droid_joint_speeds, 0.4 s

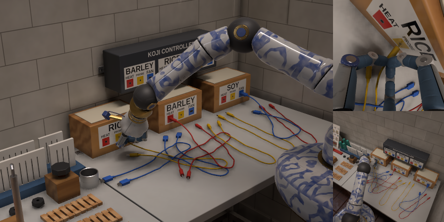R joints -16 61 27 75 100 -43 -23, 686 272 845, 58 -11 -80, 22 -93 29, 1, tips 0 -10 133, 5 2 130, -6 8 132. Torso joints 533. Base. Camera -499 1107 1548, 70 -60 -38, -65 -76 -1

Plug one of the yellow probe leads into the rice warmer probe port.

[0.00, 0.02, -0.01, -0.04, 0.00, 0.00, -0.01, 1.00, 0.000, 0.006, -0.005, -0.010, -0.005, -0.009, 0.009, -0.005, -0.009, 0.000, 0.000, 0.000, 0.000]
